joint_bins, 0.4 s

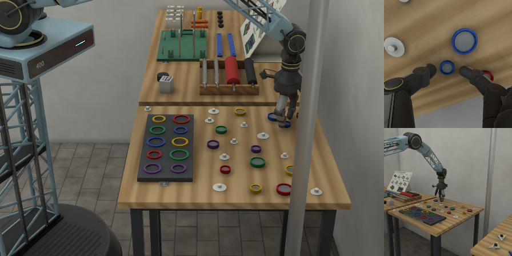R joints -18 67 14 64 -16 51 -51, 833 367 34, 0 0 -100, 8 100 0, 42, tips 0 -34 176, 30 125 157, 0 32 178, -30 125 157. Torso joints 618. Camera 1299 -1281 934, -39 78 -49, 90 44 0

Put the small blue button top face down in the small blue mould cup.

128 130 128 127 128 126 128 56 128 131 128 128 128 128 128 124 128 128 128 128 128
